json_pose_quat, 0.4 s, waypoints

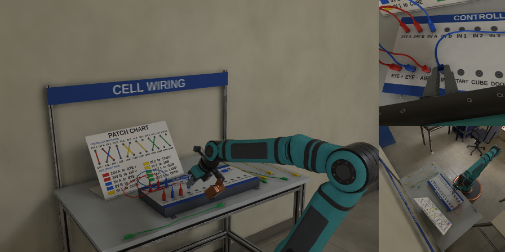R 475 42 92, 63 14 -77, 23 -97 0, 11. Camera -681 878 694, 79 -57 -24, -59 -81 -2
{"arm": {"position": [0.475, 0.042, 0.092], "rotation": [0.038, -0.934, -0.109, -0.339], "gripper": 0.011}}

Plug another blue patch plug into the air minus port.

{"arm": {"position": [0.474, 0.042, 0.078], "gripper": 0.000}}
